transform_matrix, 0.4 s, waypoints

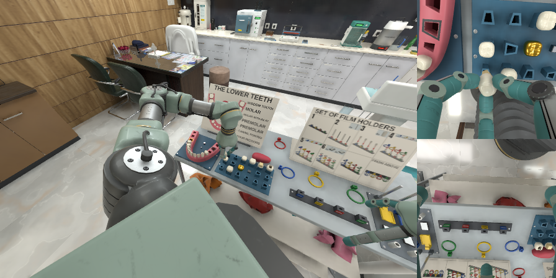R 436 -119 256, 0 0 -100, 0 100 0, 142, tips 0 -82 147, 71 41 147, -71 41 147. L 383 365 106, 0 0 -100, 87 -50 0, 17, tips 0 16 146, 15 -8 146, -14 -9 146. Base. Head 54 46. Camera 72 68 648, 40 56 -72, 81 -58 0
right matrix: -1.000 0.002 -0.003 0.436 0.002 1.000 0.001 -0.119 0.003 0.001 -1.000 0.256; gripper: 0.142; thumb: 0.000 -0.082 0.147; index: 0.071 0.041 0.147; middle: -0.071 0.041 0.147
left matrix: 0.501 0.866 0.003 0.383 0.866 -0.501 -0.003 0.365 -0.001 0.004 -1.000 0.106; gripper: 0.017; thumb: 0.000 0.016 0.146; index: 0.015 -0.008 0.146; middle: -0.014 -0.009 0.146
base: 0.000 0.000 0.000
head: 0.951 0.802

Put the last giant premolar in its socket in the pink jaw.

right matrix: -1.000 0.002 -0.004 0.436 0.002 1.000 0.001 -0.119 0.004 0.001 -1.000 0.256
left matrix: -0.069 0.998 0.002 0.365 0.998 0.069 0.003 0.455 0.003 0.002 -1.000 0.095; gripper: 0.002; thumb: 0.000 0.006 0.142; index: 0.003 -0.002 0.139; middle: -0.002 -0.001 0.139
